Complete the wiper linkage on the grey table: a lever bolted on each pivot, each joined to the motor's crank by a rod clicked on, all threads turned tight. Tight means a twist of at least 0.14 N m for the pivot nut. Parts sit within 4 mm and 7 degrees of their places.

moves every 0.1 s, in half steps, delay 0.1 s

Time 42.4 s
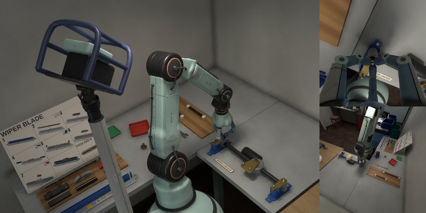C536 R534793573500600500549500413008t500488631i511506631m490506631e482671537

R498502501500608500500
R498502501501610502500
R498502501501608502500
R500502500498602501500t500504497i493496495m506496496
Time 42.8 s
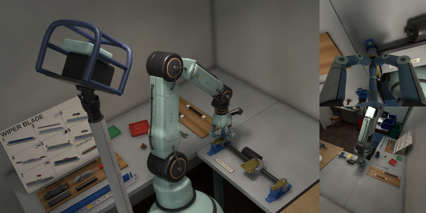C536 R534794573500600500468500405008t500488631i511506631m490506631e482671537

R500500500498562501500t500502499i498498499m502499499
R500500500500522500500t500499500i501501500m499501500
Rt500497500i503502500m497502500
Rt500496500i503502500m497502500
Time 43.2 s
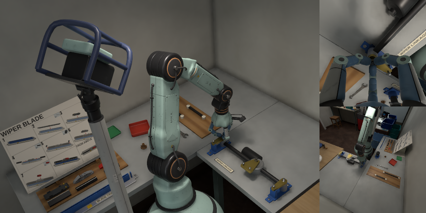C536 R534794573500600500427500432009t500487631i511505632m489506631e482671537

hold
Ri502501500m498501500
R500500500500492500500t500499501i502501501m498501501
R500500500500450500500t500499501i502502501
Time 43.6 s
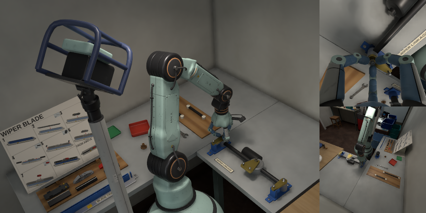C536 R534794573500600500427500432016t500483631i514507632m486508631e482671537

R500500500500408500500t500499501
R500500500500390500500
R500500500500386500500
R500500500500386500500
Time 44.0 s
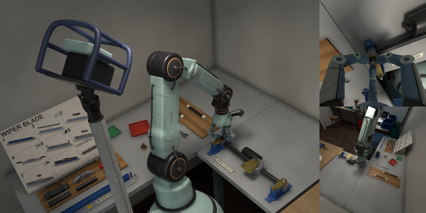C536 R534794573500600500477500403019t500482632i516509632m485509632e482671537

R500500500502386499500
R500500500502386499500
R500500500500384500500
R500500500500386500500
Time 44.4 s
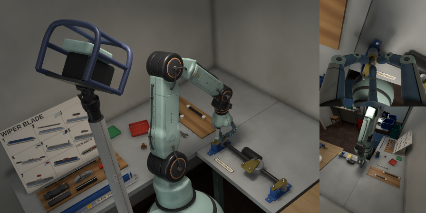C536 R534794573500600500559500419019t500482632i516509632m485509632e482671537

R500500500500386500500
R500500500500386500500
R500500500500384500500
R500500500500384500500
